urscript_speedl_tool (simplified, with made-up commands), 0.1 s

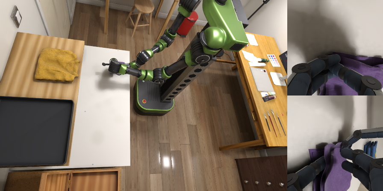R 123 1209 760, -83 53 -18, -53 -85 -6, 19, tips 0 -18 145, 12 17 147, -12 18 147. L 47 1223 755, 0 99 14, -4 -14 99, 0, tips 0 -2 140, 12 0 144, -12 0 144. Base. Camera 2041, 23 89 40, 97 -25 0

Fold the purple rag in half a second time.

right: speedl(in_tool([-0.006, -0.002, -0.003, 0.00, 0.00, 0.00]), a=5)
right: rq_move(220)
right: set_thumb([0.000, 0.000, 0.000])
right: set_index([0.000, 0.000, 0.000])
right: set_middle([0.000, 0.000, 0.000])
left: speedl(in_tool([0.000, 0.000, 0.000, 0.00, 0.00, 0.00]), a=5)
left: rq_move(254)
left: set_thumb([0.000, 0.000, 0.000])
left: set_index([0.000, 0.000, 0.000])
left: set_middle([0.000, 0.000, 0.000])
set_base([0.000, 0.000, 0.00])
